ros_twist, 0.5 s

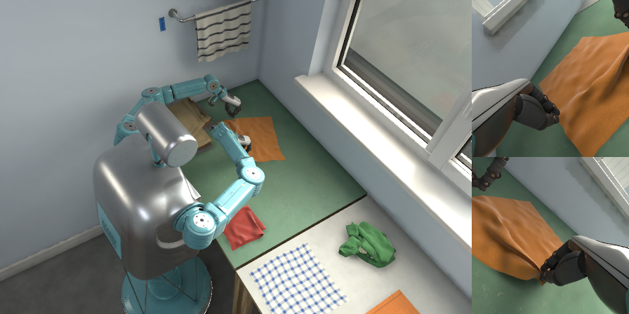R 538 109 853, 0 0 -100, 97 -25 0, 0, tips 15 37 126, 23 50 126, 4 51 126. L 653 328 854, 0 0 -100, -84 55 0, 0, tips 14 -40 124, 22 -48 125, 4 -49 125. Base. Camera -193 -743 2218, 40 48 -78, 80 -60 3

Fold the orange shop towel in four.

right_twist: {linear: {x: 0.000, y: 0.000, z: 0.000}, angular: {x: 0.00, y: 0.00, z: 0.00}}
right_gripper: {position: 0.000}
right_thumb: {thumb_x: 0.000, thumb_y: 0.000, thumb_z: 0.000}
right_index: {index_x: 0.000, index_y: 0.000, index_z: 0.000}
right_middle: {middle_x: 0.000, middle_y: 0.000, middle_z: 0.000}
left_twist: {linear: {x: -0.015, y: 0.003, z: -0.001}, angular: {x: 0.00, y: 0.00, z: 0.12}}
left_gripper: {position: 0.055}
left_thumb: {thumb_x: -0.002, thumb_y: 0.063, thumb_z: 0.003}
left_index: {index_x: 0.001, index_y: -0.069, index_z: 0.002}
left_middle: {middle_x: 0.000, middle_y: -0.069, middle_z: 0.001}
cmd_vel: {linear: {x: 0.000, y: 0.000}, angular: {z: 0.000}}
